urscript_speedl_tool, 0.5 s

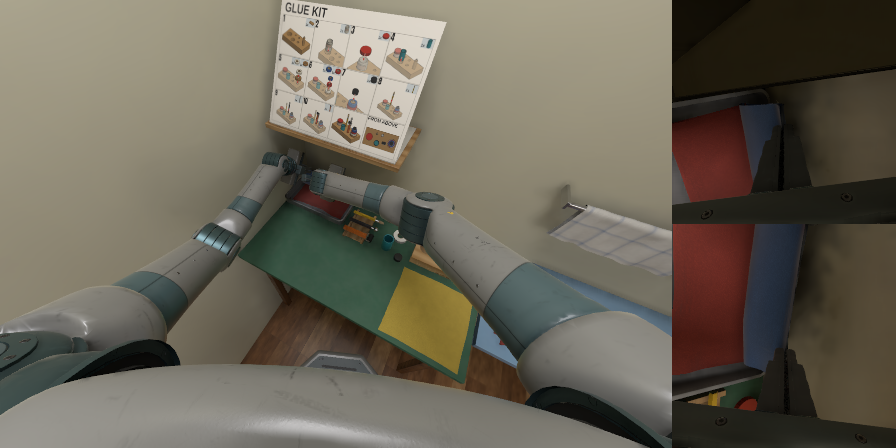R 28 681 692, 27 68 68, 33 -73 60, 2. L -122 680 775, 30 68 67, 33 -73 60, 2. Base. Head 6 54. Camera 799, 0 81 58, 100 0 0

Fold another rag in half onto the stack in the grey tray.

speedl(in_tool([-0.001, -0.066, 0.003, 0.17, 0.00, 0.01]), a=5) # right
rq_move(255) # right
speedl(in_tool([0.000, -0.065, 0.002, 0.18, -0.01, 0.01]), a=5) # left
rq_move(255) # left
set_base([0.000, 0.000, 0.000])
set_head([0.00, 0.00])
